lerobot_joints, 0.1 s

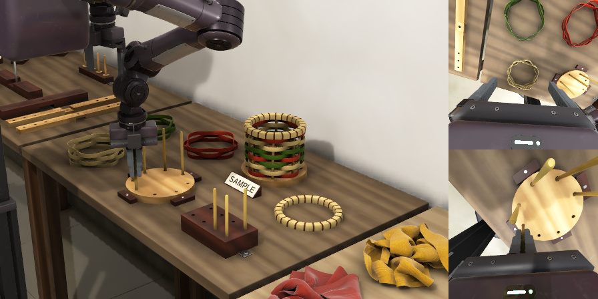R joints 66 11 -117 99 -63 -28 115, 275 -6 68, 0 0 -100, 88 -47 0, 6. L joints 100 67 -118 121 -72 -7 -23, 373 285 236, 0 0 -100, 26 -97 0, 110. Torso joints 899. Base. Camera -565 -1444 821, 56 73 -39, 79 -61 -1
{"right_j1.pos": 65.8, "right_j2.pos": 10.9, "right_j3.pos": -116.5, "right_j4.pos": 99.1, "right_j5.pos": -62.6, "right_j6.pos": -28.4, "right_j7.pos": 114.8, "right_grip.pos": 5, "left_j1.pos": 99.8, "left_j2.pos": 67.4, "left_j3.pos": -118.1, "left_j4.pos": 121.2, "left_j5.pos": -71.7, "left_j6.pos": -6.5, "left_j7.pos": -23.2, "left_grip.pos": 100, "t1.pos": 899.3, "forward.pos": 0.0, "left.pos": 0.0, "turn_left.pos": 0.0}

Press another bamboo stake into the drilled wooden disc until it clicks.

{"right_j1.pos": 64.7, "right_j2.pos": 10.9, "right_j3.pos": -117.3, "right_j4.pos": 97.5, "right_j5.pos": -60.9, "right_j6.pos": -28.8, "right_j7.pos": 113.0, "right_grip.pos": 0, "left_j1.pos": 99.7, "left_j2.pos": 67.3, "left_j3.pos": -118.1, "left_j4.pos": 121.0, "left_j5.pos": -71.7, "left_j6.pos": -6.4, "left_j7.pos": -23.3, "left_grip.pos": 100, "t1.pos": 899.2, "forward.pos": 0.0, "left.pos": 0.0, "turn_left.pos": 0.0}
